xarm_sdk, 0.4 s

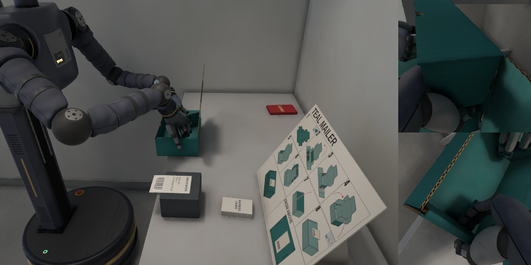R 548 -126 797, 28 -42 -86, 16 91 -39, 21, tips 16 39 123, 23 76 125, 6 75 125, -10 41 62, -22 40 56. L 562 88 774, 75 -8 -66, 10 99 -1, 0, tips 18 -42 122, 22 -55 126, 5 -50 123, -10 -43 56, -22 -41 51. Base. Camera 663 -1011 1380, -4 86 -51, 100 4 -1
right.set_servo_cartesian([548.1, -126.2, 797.1, -155.7, 18.6, 178.5])
right.set_gripper_position(186)
right.move_thumb(15.8, 39.5, 122.8)
right.move_index(23.3, 75.8, 125.0)
right.move_middle(6.1, 75.2, 124.7)
right.move_ring(-9.6, 41.2, 61.5)
right.move_little(-21.6, 39.5, 55.6)
left.set_servo_cartesian([561.7, 87.7, 774.0, -179.3, 48.6, 174.7])
left.set_gripper_position(0)
left.move_thumb(18.5, -42.1, 121.7)
left.move_index(21.8, -54.6, 125.9)
left.move_middle(5.3, -50.1, 123.0)
left.move_ring(-9.9, -43.4, 55.7)
left.move_little(-21.7, -41.5, 50.7)
base.move(0.0, 0.0, 0.0)

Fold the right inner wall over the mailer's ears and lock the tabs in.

right.set_servo_cartesian([550.0, -124.8, 798.0, -155.6, 18.5, 178.5])
right.set_gripper_position(11)
right.move_thumb(16.2, 53.7, 117.6)
right.move_index(23.4, 68.8, 123.7)
right.move_middle(6.1, 65.4, 122.2)
right.move_ring(-10.6, 41.1, 60.2)
right.move_little(-21.1, 40.0, 55.0)
left.set_servo_cartesian([562.3, 88.6, 760.6, -179.6, 48.1, 174.3])
left.move_thumb(20.6, -71.5, 105.0)
left.move_index(19.1, -33.3, 115.9)
left.move_middle(4.9, -37.7, 115.6)
left.move_ring(-10.3, -42.9, 55.8)
left.move_little(-21.3, -41.3, 50.9)
